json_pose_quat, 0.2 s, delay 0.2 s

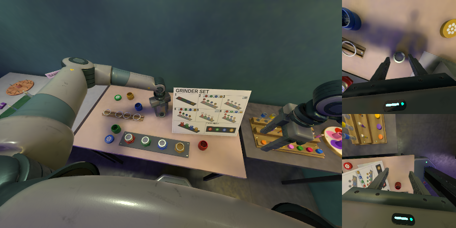R 383 -352 1052, 0 0 -100, -98 21 0, 74. L 591 164 837, 0 0 -100, 59 -81 -1, 66. Base. Head 10 55. Camera 127 11 1517, 56 10 -82, 17 -98 0
{"right": {"position": [0.383, -0.352, 1.052], "rotation": [0.001, 0.628, -0.778, -0.001], "gripper": 0.074}, "left": {"position": [0.591, 0.164, 0.837], "rotation": [0.003, -0.951, -0.309, 0.001], "gripper": 0.066}, "base": [0.000, 0.000, 0.000], "head": [0.175, 0.959]}

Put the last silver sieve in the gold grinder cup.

{"left": {"position": [0.591, 0.164, 0.831], "rotation": [0.002, -0.951, -0.308, -0.001]}}
